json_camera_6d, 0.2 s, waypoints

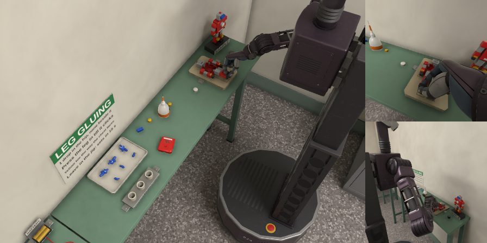R 194 -210 1588, -29 83 48, -82 -47 32, 2, tips 13 27 104, 14 46 105, 6 37 57, -8 35 50, -18 34 45. Base. Camera 1228, 0 -58 -81
{"arm": {"position": [0.194, -0.210, 1.588], "rotation": [-0.492, 0.295, -0.819, -0.820, -0.473, 0.322], "gripper": 0.002, "thumb": [0.013, 0.027, 0.104], "index": [0.014, 0.046, 0.105], "middle": [0.006, 0.037, 0.057], "ring": [-0.008, 0.035, 0.050], "little": [-0.018, 0.034, 0.045]}, "base": [0.000, 0.000, 0.000]}

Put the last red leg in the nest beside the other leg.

{"arm": {"position": [0.194, -0.207, 1.592], "rotation": [-0.493, 0.300, -0.816, -0.817, -0.483, 0.316], "gripper": 0.000, "thumb": [0.014, 0.033, 0.102], "index": [0.015, 0.041, 0.103], "middle": [0.006, 0.037, 0.057], "ring": [-0.008, 0.035, 0.049], "little": [-0.018, 0.034, 0.045]}, "base": [0.000, 0.000, 0.000]}
